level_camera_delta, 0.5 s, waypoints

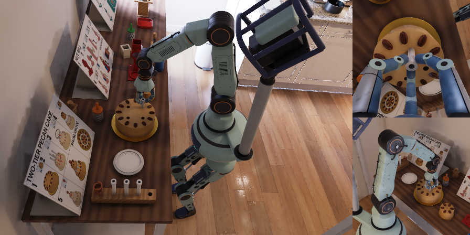R -23 1032 1000, 0 100 1, 48 0 -88, 16, tips 0 -15 147, 14 8 146, -15 8 147. Base. Camera 1181, 10 75 65, 99 -14 0

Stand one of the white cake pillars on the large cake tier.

R502470471500500500533t500479499i514507500m488508500
